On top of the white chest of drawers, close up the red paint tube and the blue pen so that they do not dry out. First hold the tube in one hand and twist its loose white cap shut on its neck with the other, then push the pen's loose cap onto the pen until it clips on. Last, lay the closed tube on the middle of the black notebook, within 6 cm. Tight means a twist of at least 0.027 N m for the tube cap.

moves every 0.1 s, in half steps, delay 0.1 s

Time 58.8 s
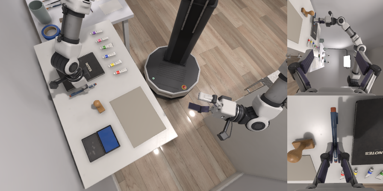C569 R438677321501600500453500589009e470568373 L548631289405501531499400500096e615569320

R501546502
R504524502
hold
hold
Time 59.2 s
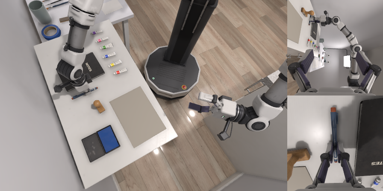C569 R437685321500600500455500589009e471579372 L548631289405501531499400500096e615569320

hold
R502498503500500500521
hold
hold
hold
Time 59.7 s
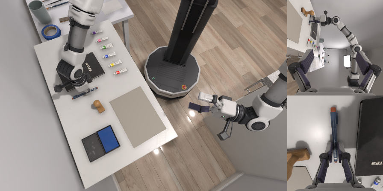C569 R437685321500600500455499589020e471579372 L548631289405501531499400500096e615569320

R501492502
R503466501
R506436505498500501512
R525412519
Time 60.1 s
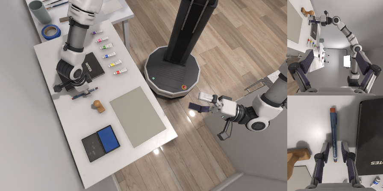C569 R437683321500600500455500589030e471577372 L548631289405501531499400500096e615569320

R548406535500502500500
R577430556502504499500
R600466572
R611492581502502499500
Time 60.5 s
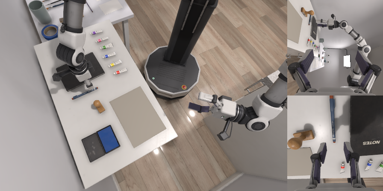C569 R445667327499600499456501590042e471554375 L548631289405501531500400500096e615569320

R611502581502502499500
R605506576
R596510570502504499500
R575518556
